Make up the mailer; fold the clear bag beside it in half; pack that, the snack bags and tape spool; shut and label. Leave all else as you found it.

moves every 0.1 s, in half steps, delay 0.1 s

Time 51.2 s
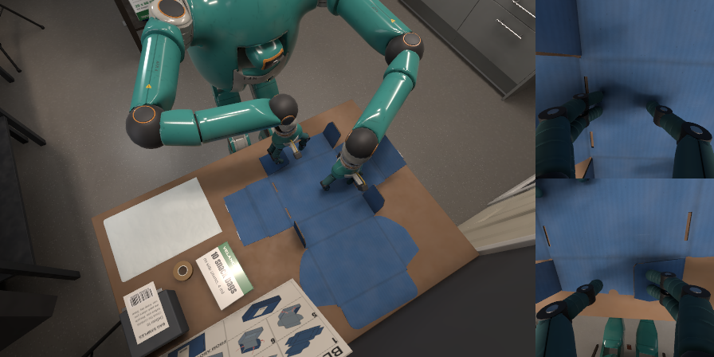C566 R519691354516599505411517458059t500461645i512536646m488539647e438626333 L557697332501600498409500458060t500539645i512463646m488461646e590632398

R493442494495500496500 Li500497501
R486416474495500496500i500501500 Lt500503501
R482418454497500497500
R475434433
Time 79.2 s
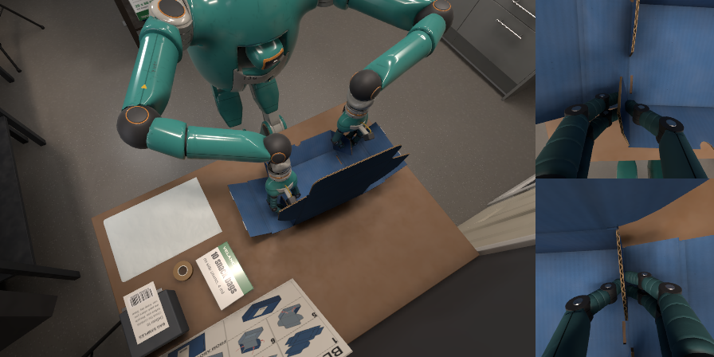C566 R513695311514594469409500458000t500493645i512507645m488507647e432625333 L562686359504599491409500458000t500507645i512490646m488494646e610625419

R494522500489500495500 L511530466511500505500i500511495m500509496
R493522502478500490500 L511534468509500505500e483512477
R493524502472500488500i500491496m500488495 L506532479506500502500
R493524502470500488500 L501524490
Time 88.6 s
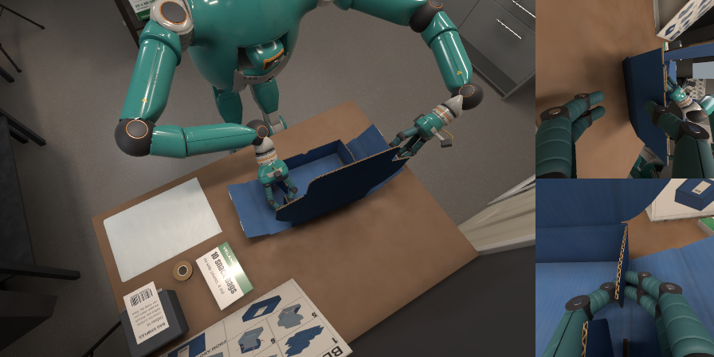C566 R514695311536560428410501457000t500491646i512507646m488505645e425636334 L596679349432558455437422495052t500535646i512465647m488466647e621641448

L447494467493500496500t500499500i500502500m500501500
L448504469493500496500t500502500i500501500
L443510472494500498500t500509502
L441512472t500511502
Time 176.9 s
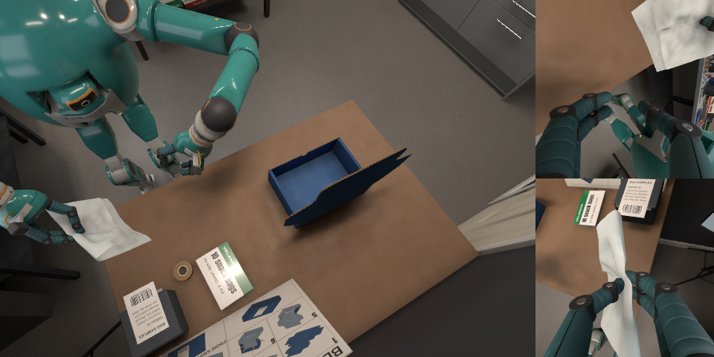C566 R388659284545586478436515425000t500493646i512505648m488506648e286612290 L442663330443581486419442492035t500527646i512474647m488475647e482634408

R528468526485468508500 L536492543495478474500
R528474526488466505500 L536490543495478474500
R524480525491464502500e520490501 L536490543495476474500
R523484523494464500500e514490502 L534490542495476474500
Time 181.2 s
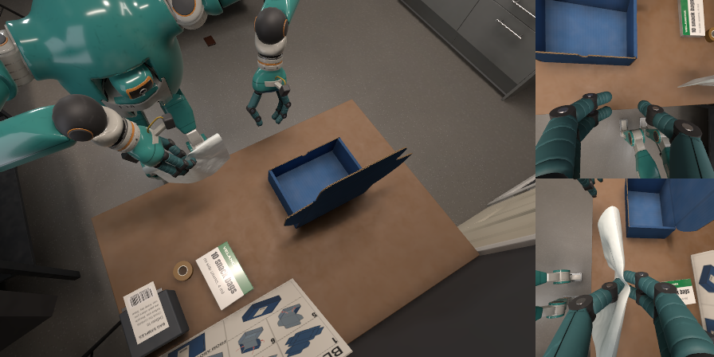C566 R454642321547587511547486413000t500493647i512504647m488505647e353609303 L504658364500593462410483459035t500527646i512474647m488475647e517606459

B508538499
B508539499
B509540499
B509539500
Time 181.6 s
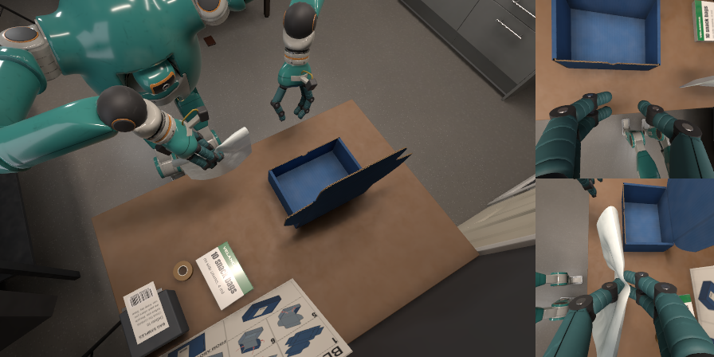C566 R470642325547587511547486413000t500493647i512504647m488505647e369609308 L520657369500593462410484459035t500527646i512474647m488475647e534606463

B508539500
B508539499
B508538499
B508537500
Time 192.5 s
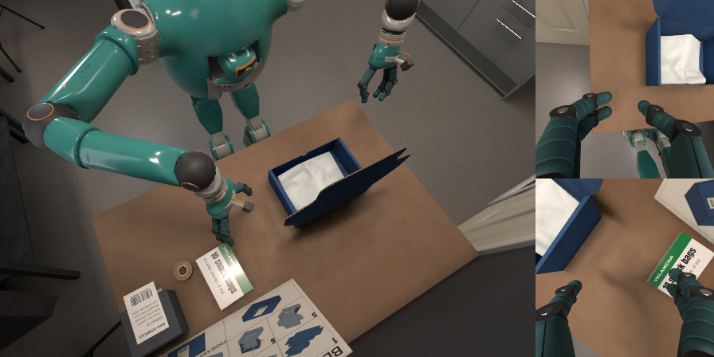C566 R479670295524597491459501409120t500431646i512568647m488568647e395614325 L578657385500593462410484459035t500527646i512474647m488475647e594606479

R476506429503536505500
R482506429503536505500
R485506427503538505500
R485506427500538506500
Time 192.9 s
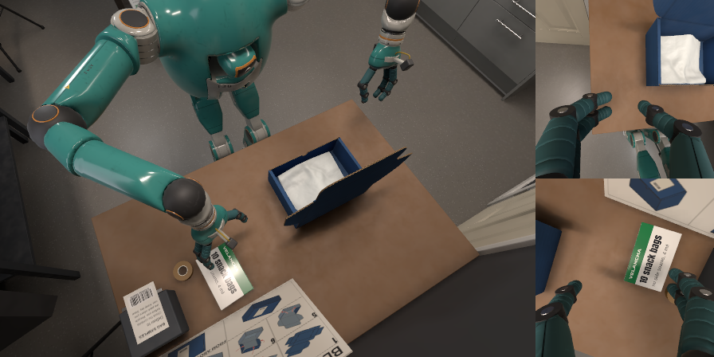C566 R473671280518598488436502424120t500431646i512568647m488568647e399615324 L578658385500593463410484459035t500527646i512474647m488475647e594606479

R486512430500536506500
R490542445501528504500
R493568463501518502500
R496550482499508502500
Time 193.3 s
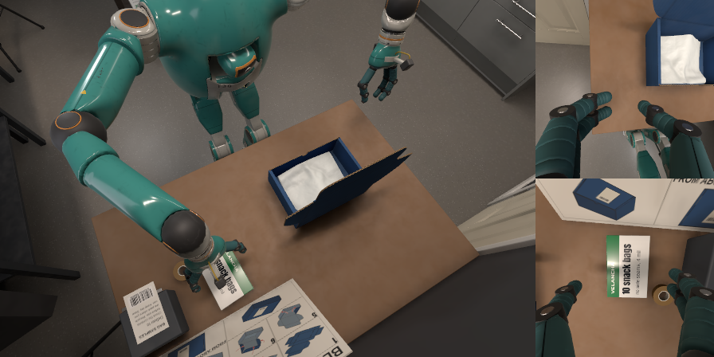C566 R470676265510598486418500443120t500431646i512568647m488568647e408618323 L578657385500593462410484459035t500527646i512474647m488475647e594606479

R497516495
R500500500498500499500
hold
hold
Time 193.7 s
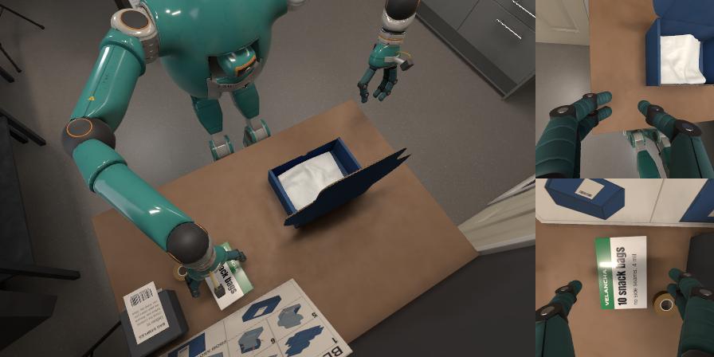C566 R469682263509599485416500446120t500431646i512568647m488568647e409621322 L578657385500593462410484459035t500527646i512474647m488475647e594606479

hold
R501534502500502500500
R501568502
R499574502
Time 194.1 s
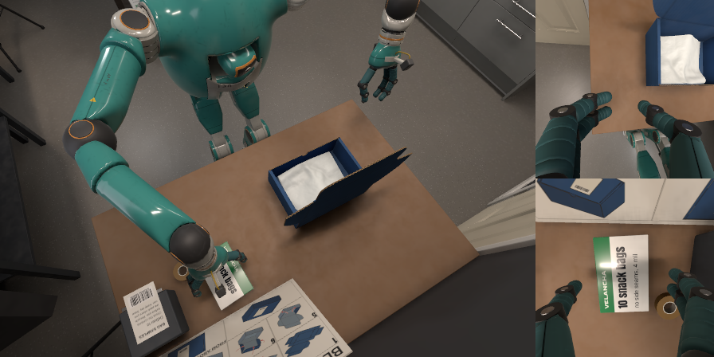C566 R469687263509599485415500447120t500431646i512568647m488568647e410622322 L578657385500593462410484459035t500527646i512474647m488475647e594606479

R500556500
R500530500
hold
R500500500
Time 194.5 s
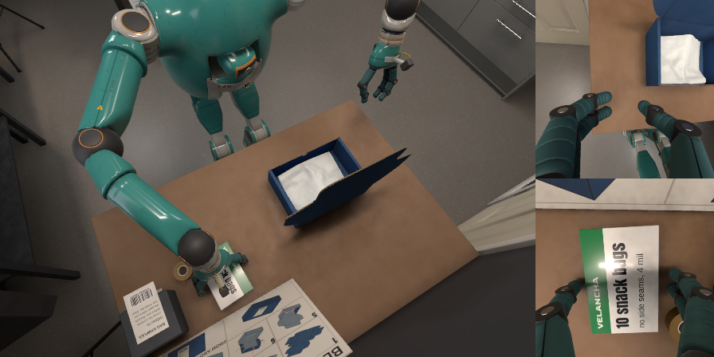C566 R469697263509599485415500447120t500431646i512568647m488568647e410628322 L578657385500593462410484459035t500527646i512474647m488475647e594606479

hold
Rt500505500i500497500m500497500
Ri500496500m500496500
Rt500505500i500496500
Ri500496500m500496500
Rt500502500i500496500m500496500
Ri500496500m500496500
Rt500502500i500496500m500496500
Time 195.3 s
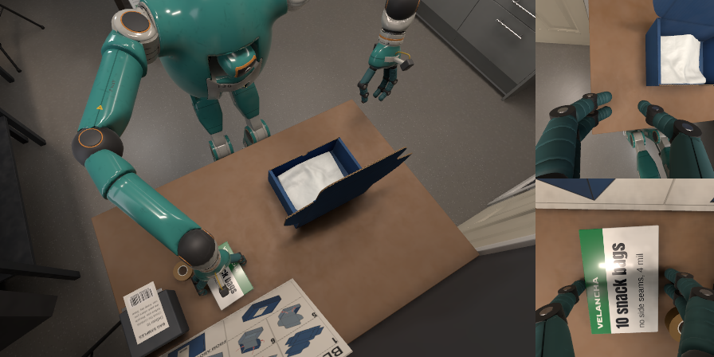C566 R469697263509598485415499447107t500437646i512561647m488563647e410628322 L578657385500593462410484459035t500527646i512474647m488475647e594606479

Rt500503500i500496500m500495500
Ri500496500
Rt500503500i500496500m500495500
Rt500503500i500496500m500495500
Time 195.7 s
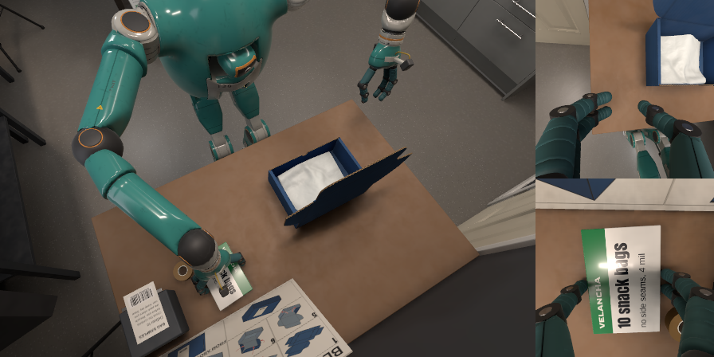C566 R469697263509599485415499447100t500440646i512556647m488558647e410628322 L578657385500593462410484459035t500527646i512474647m488475647e594606479

Ri500496500m500495500
Rt500498500i500501500m500494500
hold
Rt500504500i500498500m500497500
Rt500513501i500492500m500494501
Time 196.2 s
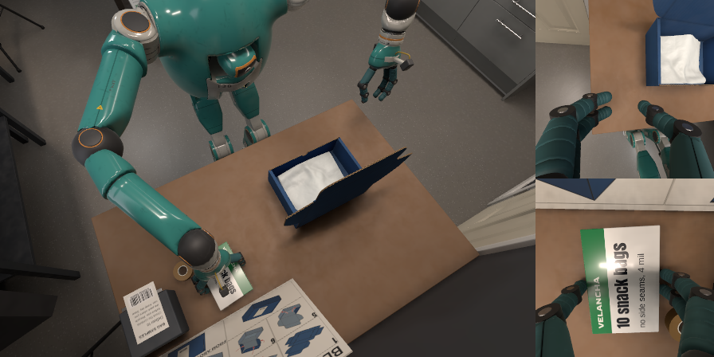C566 R469697263509599485415499447099t500439646i512556647m488554646e410628322 L578657385500593462410484459035t500527646i512474647m488475647e594606479

Rt500520500i500486500m500489501
Rt500519500m500486501
Rt500519500i500485500m500484500
hold
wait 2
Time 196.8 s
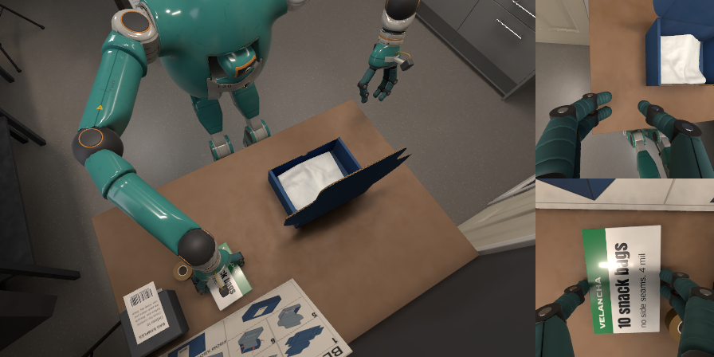C566 R469697263509599485415499447093t500444646i512554647m488554646e410628322 L578657385500593462410484459035t500527646i512474647m488475647e594606479

R500454500
R502408501e493450502
R503388511
R506404531500502500500
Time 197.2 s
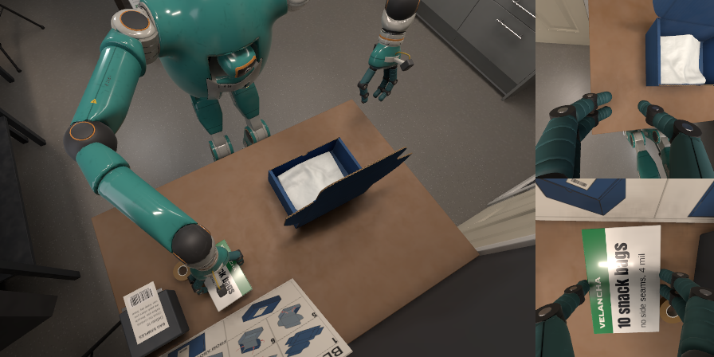C566 R469684263509598485415500447093t500443646i512554647m488554646e409623322 L578657385500593462410484459035t500527646i512474647m488475647e594606479

R514434562500506500500
R521466591502506501500
R524486602502506501500
R532492604502506501500
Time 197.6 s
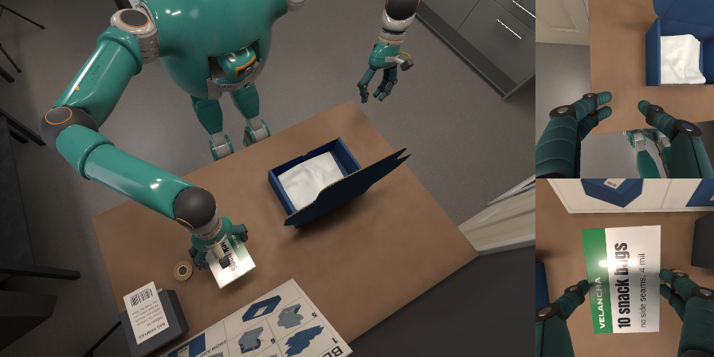C566 R473672279508598485414500450093t500443646i512554647m488554646e404614324 L578657385500593462410483459035t500527646i512474647m488475647e594606479

R546498597502506501500
R561502589
R576504579502502501500e559492495
R585504567
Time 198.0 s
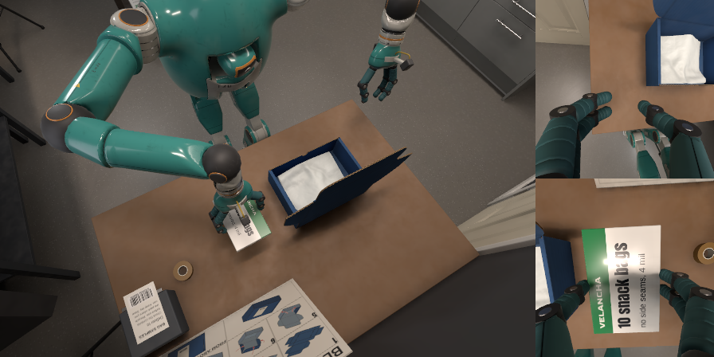C566 R484672299508598484412499453093t500443646i512554647m488554646e406612324 L578657385500593463410484459035t500527646i512474647m488475647e594606479

R591504560
R594504557501500498500
R594504552
R593504554
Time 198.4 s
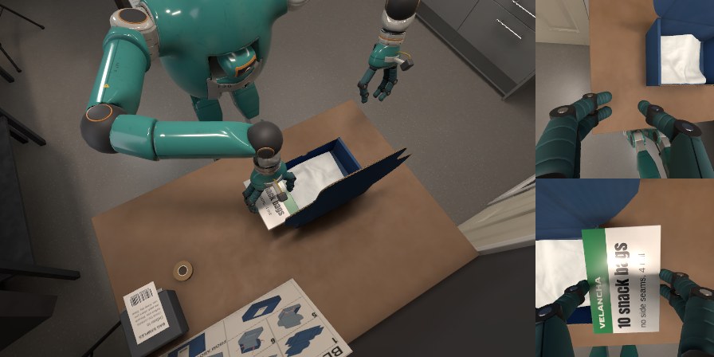C566 R505673312508599485412500453093t500443646i512554647m488554646e424612323 L578658385500593463410484459035t500527646i512474647m488475647e595606479

R595506555
R593508554
R586522550
R575542543
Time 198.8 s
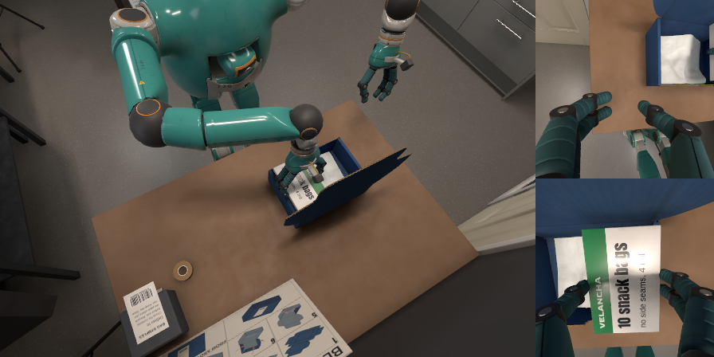C566 R526674323508599485412500453093t500443646i512554647m488554646e444614328 L578657385500593463410484459035t500527646i512474647m488475647e595606479

R545572527e549536519
R516592511e519540507
R500578500e504538499
R498550499
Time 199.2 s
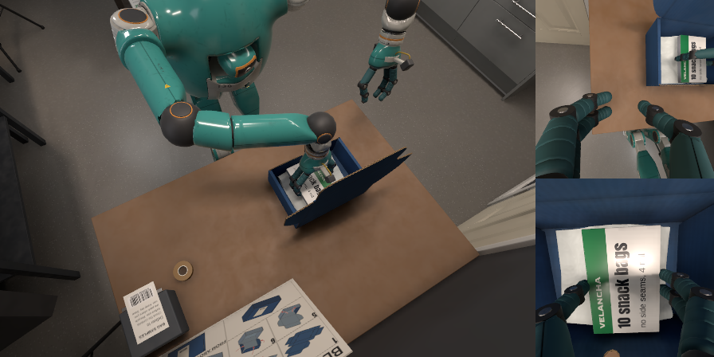C566 R534690328508599485412500453093t500443646i512554647m488554646e456621333 L578657385500593462410484459035t500527646i512474647m488475647e594606479

R498526499
hold
hold
hold
hold
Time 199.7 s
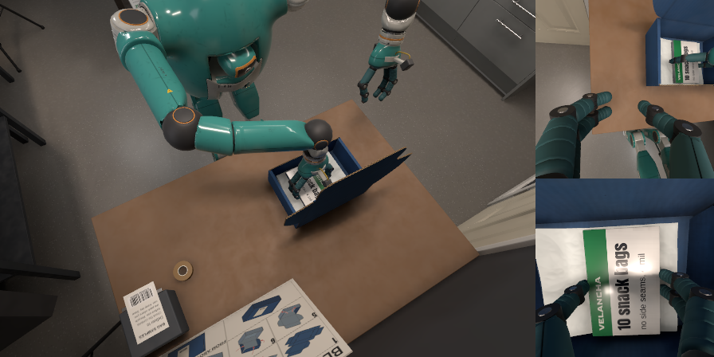C566 R534695328508598485412500453093t500443646i512554647m488553646e456625332 L578657385500593462410484459035t500527646i512474647m488475647e594606479

Rt500510501i500492501m500492501
Rt500501500i500499500m500499500
Rt500499500i500501500m500501500
Rt500498500i500503500m500502500
Rt500497500i500504500m500503500
Rt500494500i500507500m500508500
Rt500493500i500507500m500509500
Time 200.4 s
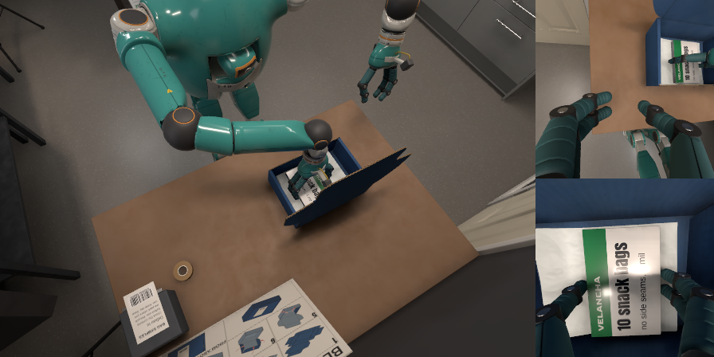C566 R534695328508598485412500453103t500438645i512559647m488558646e456625332 L578658385500593462410484459035t500527646i512474647m488475647e594606479

Rt500496500m500506500
Rt500499500
Rt500501500
hold
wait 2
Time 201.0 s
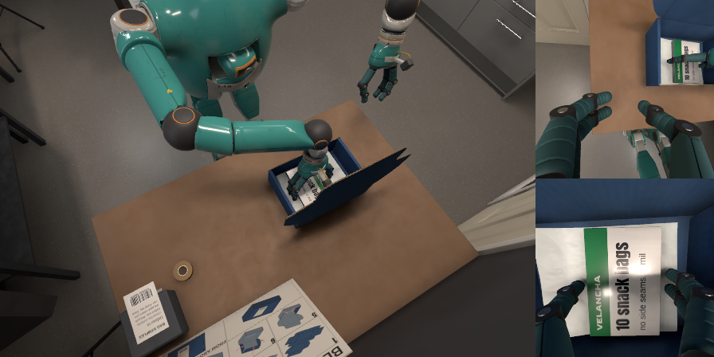C566 R534695328508598485412500453112t500435645i512564647m488564646e456625332 L578657385500593462410484459035t500527646i512474647m488475647e594606479

hold
R500480500
R496442501
R492412500
R491404502
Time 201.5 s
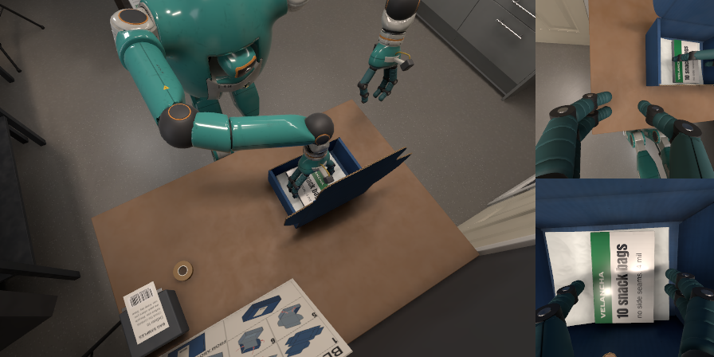C566 R533687328508598484412500453112t500435645i512564647m488564646e455622332 L578657385500593462410483459035t500527646i512474647m488475647e594606479

R494422500
R498462499
hold
R500502500
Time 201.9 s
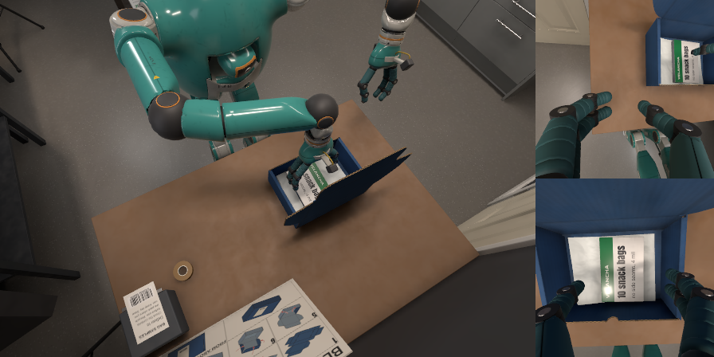C566 R532674328508598485412500453112t500435645i512564647m488564646e453613332 L578657385500593462410484459035t500527646i512474647m488475647e594606479

hold
R482498489500502500500t500508500i500493500m500491500
R445496466500506500500t500512500i500488500m500487500
R416494450500510500500t500511500i500488500m500487500
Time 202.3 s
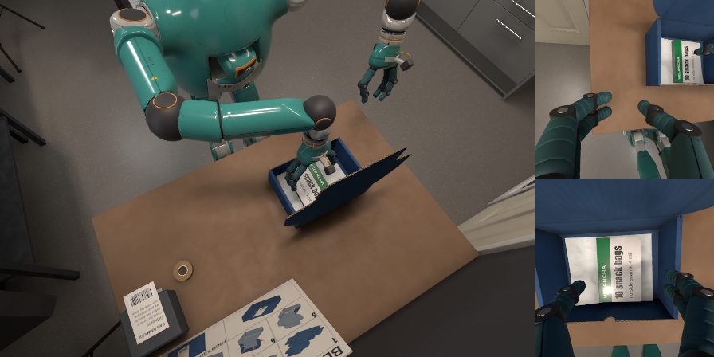C566 R529673327508598484411500454104t500439645i512560647m488560646e452613331 L578658385500593462410483459035t500527646i512474647m488475647e594606479

R406494443500512500500t500507500i500489500m500494500
R408492444500510500500t500505500i500495500m500494501
R409494444501510502500t500505500i500495500m500495501
R409494446501510502500t500501501i500498500m500497501
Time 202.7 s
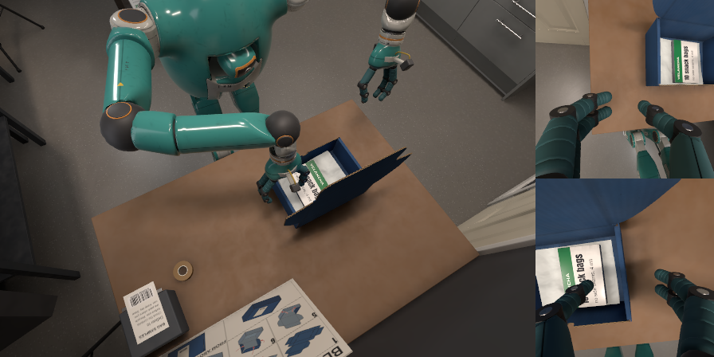C566 R508672314507598484408500461083t500448645i512549647m488549646e432612325 L578657385500593462410483459035t500527646i512474647m488475647e594606479

R408492444500510500500t500509501i500488500m500488500e417488494
R408494444500510500500t500503500i500499500m500499500
R410494442500510500500t500506500i500496500m500496500
R410496440499510502500t500499500i500504500m500504500
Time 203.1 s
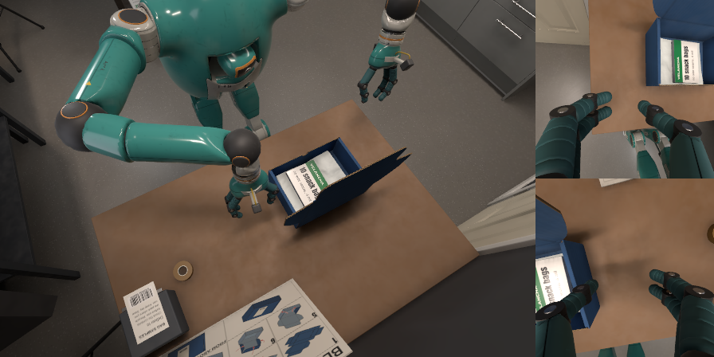C566 R488671303506598483405500469071t500454646i512543647m488543647e413610323 L578657385500593462410483459035t500527646i512474647m488475647e594606480

R413498437499510502500t500499500
R416502436500510500500
R419504432500510500500
R418506430500510500500e456500511
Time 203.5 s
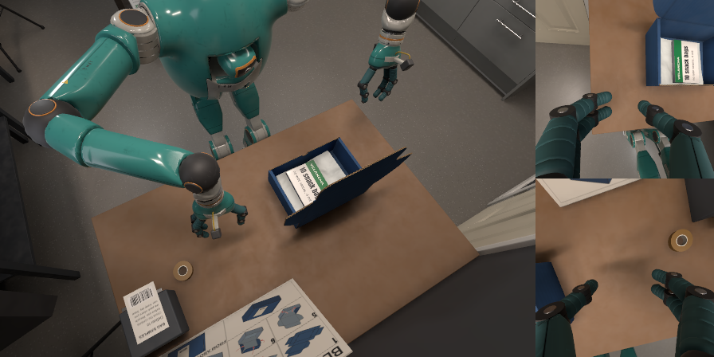C566 R469670289504598483403500476074t500454646i512545647m488545647e398611325 L578657385500593462410483459035t500527646i512474647m488475647e594606480

R420506428500508500500e464496511
R420506428500508500500
R420508428499510502500
R430524437499508502500
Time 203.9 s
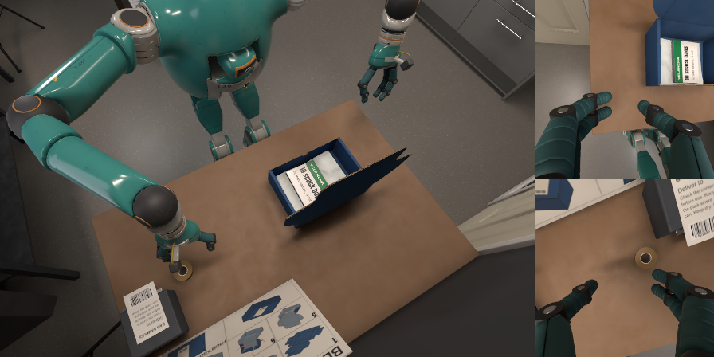C566 R450672274503599483402500483075t500453646i512545647m488545647e390611327 L578657385500593462410484459035t500527646i512474647m488475647e594606480

R454556456500506500500
R473562476498504499500
R490536491
R499508498
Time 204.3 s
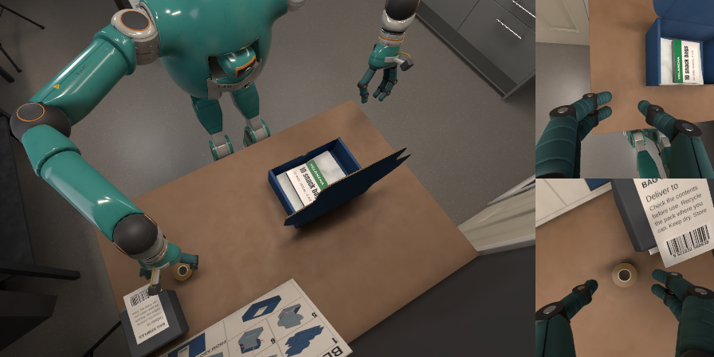C566 R441682265502599483401500486075t500453646i512545647m488545647e388616327 L578658385500593463410484459035t500527646i512474647m488475647e594606479

hold
hold
R499534502
R499568502
R499572502
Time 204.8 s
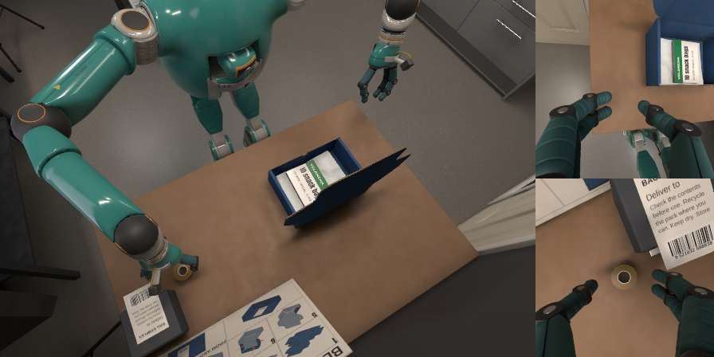C566 R441685265502598483401500487075t500453646i512545647m488545647e387617327 L578657385500593462410484459035t500527646i512474647m488475647e594606479

R500554500
R499530502
R499512502
hold
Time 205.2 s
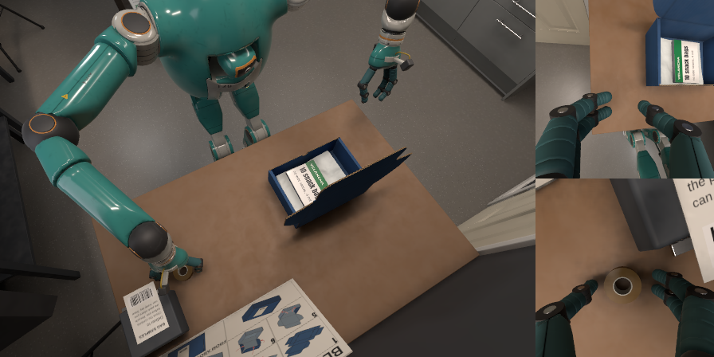C566 R441697266502598483401500486075t500453646i512545647m488546647e388622327 L578658385500593462410484459035t500527646i512474647m488475647e594606479

hold
Rt500504500i500495500m500495500
R500502500
R500502500
Rt500504500i500495500m500495500
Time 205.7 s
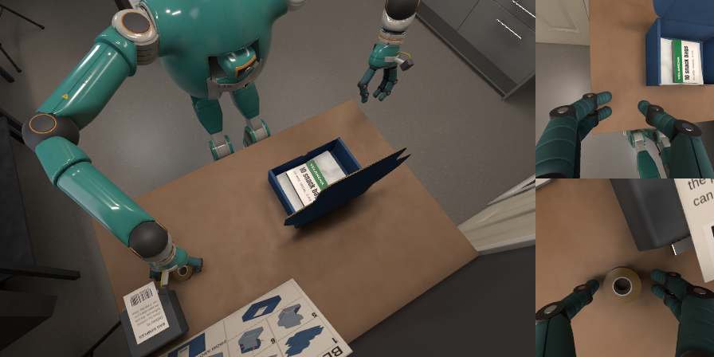C566 R441697266502598483401499486070t500456646i512542647m488545647e388622327 L578658385500593462410484459035t500527646i512474647m488475647e594606479

Rt500504500i500495500m500495500
Rt500504500i500495500m500495500
Rt500505499i500495500m500495500
Rt500505499i500495500m500495500
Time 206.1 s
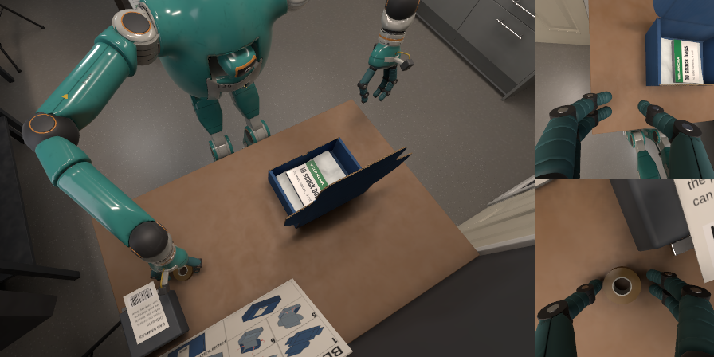C566 R441697266502598483401499486062t500460646i512537647m488542646e388622327 L578658385500593462410484459035t500527646i512474647m488475647e594606479

Rt500505500i500495500m500495500
Rt500505500i500495500m500495500
Rt500505500i500495500m500495500
Rt500505500i500494500m500495500
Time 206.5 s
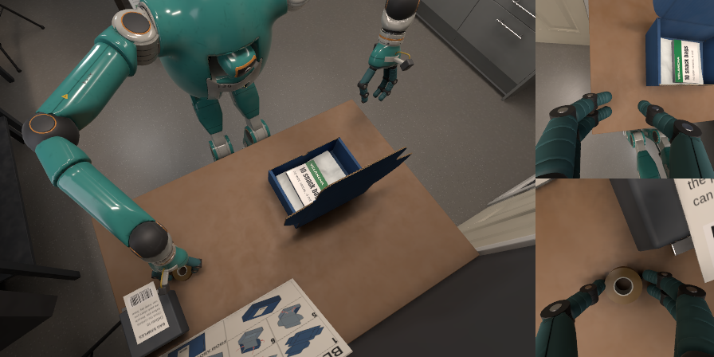C566 R441697266502598483401499486052t500466646i512532647m488538646e388622327 L578657385500593462410484459035t500527646i512474647m488475647e594606479

Rt500505500i500494500m500495500
Rt500499500i500499500m500495500
Rt500499500
Rm500495500
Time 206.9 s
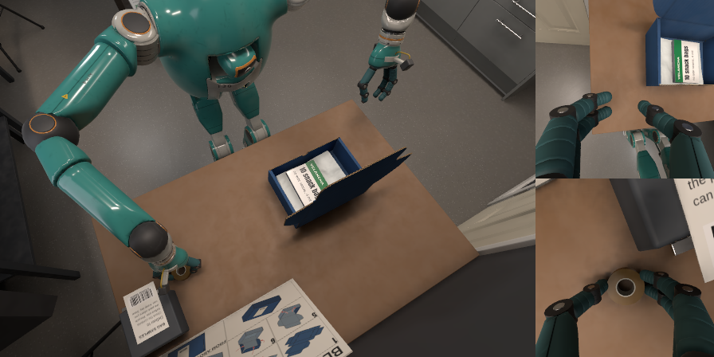C566 R441697266502598483401500486045t500469646i512528647m488534646e388622327 L578657385500593462410484459035t500527646i512474647m488475647e594606479

hold
Rm500495501
hold
Rm500495500
Rm500494500
Rt500501500i500498500m500499500
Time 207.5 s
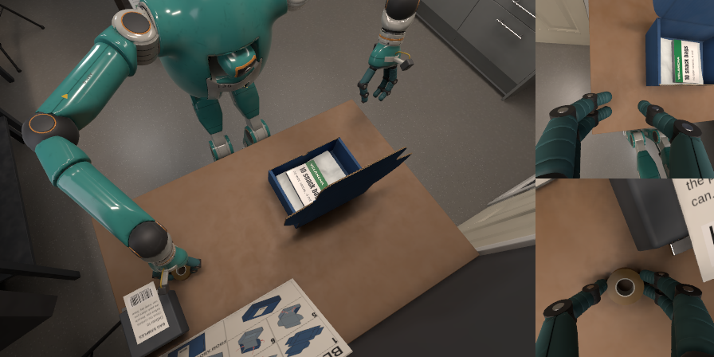C566 R441697266502598483401499486044t500468646i512528647m488531647e388622327 L578657385500593462410484459035t500527646i512474647m488475647e594606479

Rt500507499i500495499m500496499
Rt500512497i500491498m500492498
Rt500514496i500489497m500489497
hold
Rt500513497i500489497m500488498
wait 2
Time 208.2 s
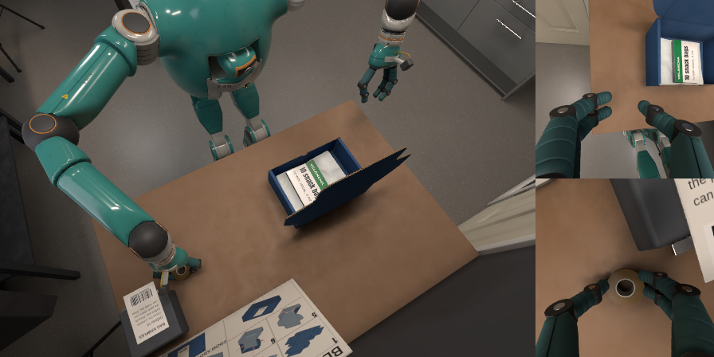C566 R441697266502598483401500486040t500471645i512526646m488530646e388622327 L578657385500593462410484459035t500527646i512474647m488475647e594606479

R500456500
R502410501
R511390507500498500500e496452507
R523402521500494500500e503454505
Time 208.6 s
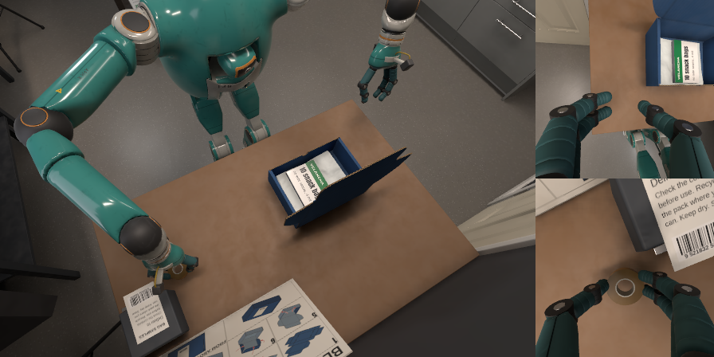C566 R441684266502598482401500486040t500470645i512526646m488530647e387619327 L578657385500593462410484459035t500527646i512474647m488475647e594606479

R547434542500486500500
R567466560502480501500
R579488569502478501500
R582494570500478500500
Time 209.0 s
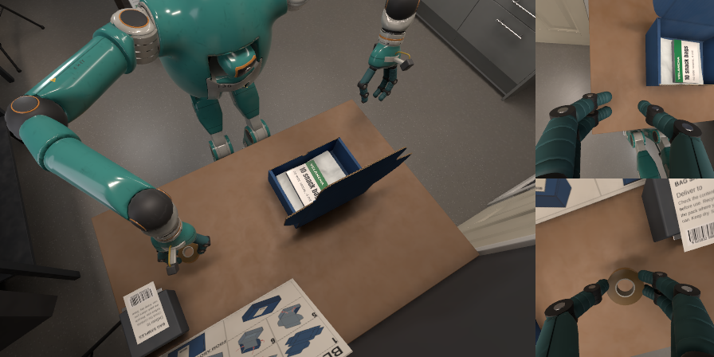C566 R453672276504598483403500475040t500470645i512526646m488529647e389612328 L578658385500593463410484459035t500527646i512474647m488475647e594606479

R584498573500478500500
R582498570500478500500
R583498568502482501500e551496489
R585500567502486501500e561492490
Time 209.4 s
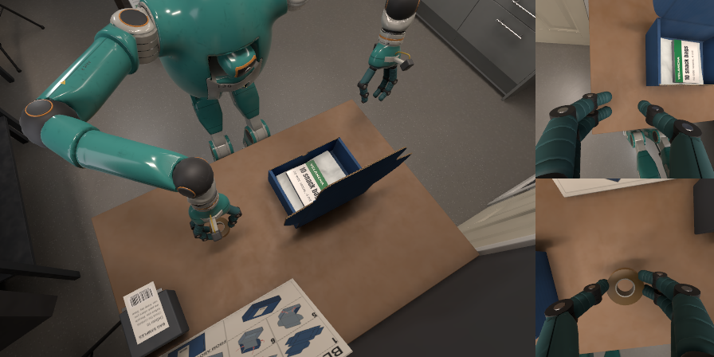C566 R472671291507598484409499459040t500470645i512526646m488529647e396612326 L578657385500593463410484459035t500527646i512474647m488475647e594606479

R589502562500490500500
R592502558501494498500
R592502556
R593506554
